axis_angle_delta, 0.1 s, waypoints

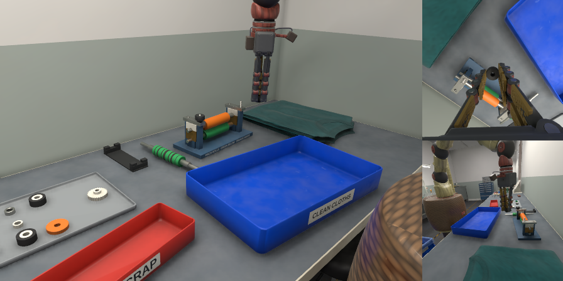R 699 -244 175, 0 0 -100, -79 61 0, 25. Base. Camera 28 470 434, 72 -58 -39, -62 -79 2

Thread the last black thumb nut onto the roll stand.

position: 1.2 -0.2 -0.2; rotation: 0.01 -0.01 1.00 16.7; gripper: 1.6
base: 0.1 0.0 0.0
